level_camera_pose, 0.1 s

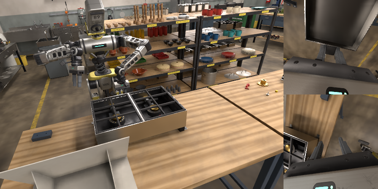R -447 471 995, -10 93 -35, -75 16 64, 50. L -186 664 1154, -1 100 0, -95 0 -32, 28. Base. Camera 689, -3 50 87, 100 6 0
R388618499490593465425516564050 L453666538499600500405500468028 B500500500

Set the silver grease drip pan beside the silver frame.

R382613498485588456411508545050 L453666538500600500405500468000
